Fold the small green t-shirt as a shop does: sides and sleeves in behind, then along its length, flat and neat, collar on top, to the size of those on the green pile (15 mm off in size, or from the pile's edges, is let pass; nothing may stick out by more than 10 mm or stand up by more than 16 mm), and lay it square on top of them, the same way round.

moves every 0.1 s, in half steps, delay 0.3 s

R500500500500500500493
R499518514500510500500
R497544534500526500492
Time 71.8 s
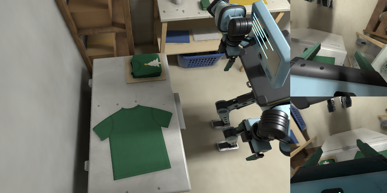C561 R592697412499600499509499400110e592675483 L592694306500600500509500400110e660666282

R493558548500534500500
R493560550500536500493
R496558546500538500500e509524557
R496554540500536500493e513518551
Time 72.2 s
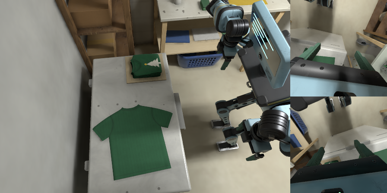C561 R591704417499600499496499400095e592677488 L592694306500600500509500400110e660666282

R496550540500536498500
R494548538500536498493
R495546536500536500500
R497542534500536500493
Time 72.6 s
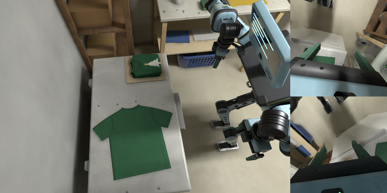C561 R590716427499600499469499405081e593682501 L592693306500600500509500400110e660666282

R497538532502536500500
R497536528502536500493e505526529
R498534526500538500500e504530526
R496532524500538500493
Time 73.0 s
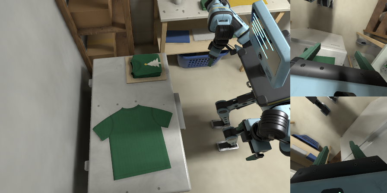C561 R589726435499600500443499418067e596688510 L592694306500600500509500400110e660666282

R498528522500536500500
R498526520500536500493
R498522518500536500500
R499518514502536500492
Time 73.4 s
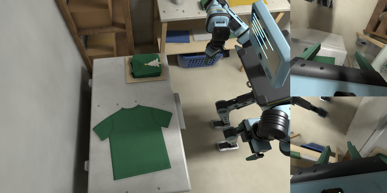C561 R588734441499600500422499438053e597693516 L592693306500600500509500400110e660666282

R499510508502536500500
R500504504500536500493e510492505
R500500500500536500500e504496502
R500498500500536500500e494510499
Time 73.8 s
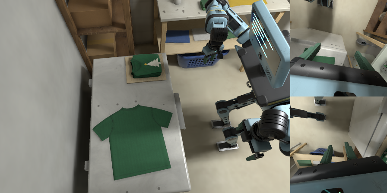C561 R588738444499600500408500462038e599696520 L592693306500600500509500400110e660666282

R500500500500526500500
hold
R500500500500502500500
hold
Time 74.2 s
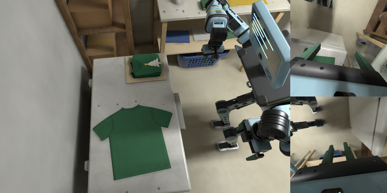C561 R588738444500600500401500488031e600696520 L592693306500600500509500400110e660666282

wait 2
L500502502500502500500
L498504502502506502500
L496504504504510502500
L493506505504512504500
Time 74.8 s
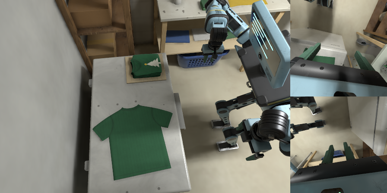C561 R588738444500600500400500491031e599696520 L592694306500600500509500400110e660666282

L491508509504516504500
L491510511505520507500
L491512511507522509500e494524479
L491512513507526511500e492528477
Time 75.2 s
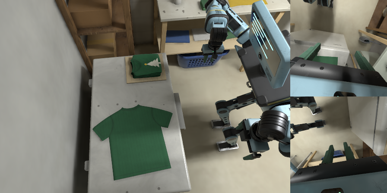C561 R588738444500600500400500490031e600696520 L591695307497600503501503400110e660667281

L489512515509528511500e494526477
L488512517509532513500e496528478
L488512517508534517500e498532476
L488510519510536519500e498536474
